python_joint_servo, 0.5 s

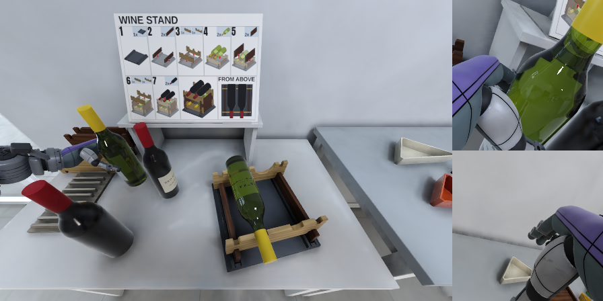R joints 118 102 -56 136 -119 90 -119, 388 -440 396, 32 -22 -92, 76 -52 39, 96, tips 15 -12 123, 21 106 124, 4 106 125, -13 107 122. L joints 43 74 -26 85 140 -46 -9, 513 338 160, 2 -85 -53, -100 -2 -1, 66, tips 11 -6 124, 21 -86 125, 3 -89 125, -13 -87 122. Torso joints 427. Base. Head 0 43. Camera 172 1 514, 73 0 -68, 0 -100 0
right.servo_j([2.061, 1.780, -0.973, 2.380, -2.074, 1.567, -2.069])
right.gripper.move(0.096)
right.move_thumb(0.015, -0.012, 0.123)
right.move_index(0.021, 0.106, 0.124)
right.move_middle(0.004, 0.106, 0.125)
right.move_ring(-0.013, 0.107, 0.122)
left.servo_j([0.754, 1.292, -0.446, 1.480, 2.437, -0.799, -0.160])
left.gripper.move(0.066)
left.move_thumb(0.011, -0.006, 0.124)
left.move_index(0.021, -0.086, 0.125)
left.move_middle(0.003, -0.089, 0.125)
left.move_ring(-0.013, -0.087, 0.122)
torso.move(0.427)
base.move(0.000, 0.000, 0.000)
head.move(0.001, 0.752)

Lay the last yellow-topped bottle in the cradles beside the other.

right.servo_j([2.061, 1.785, -0.976, 2.381, -2.074, 1.562, -2.069])
left.servo_j([1.195, 1.298, -0.481, 1.563, 2.081, -1.189, 0.095])
left.gripper.move(0.051)
left.move_thumb(0.019, -0.046, 0.116)
left.move_index(0.021, -0.063, 0.122)
left.move_middle(0.004, -0.075, 0.123)
left.move_ring(-0.013, -0.080, 0.122)
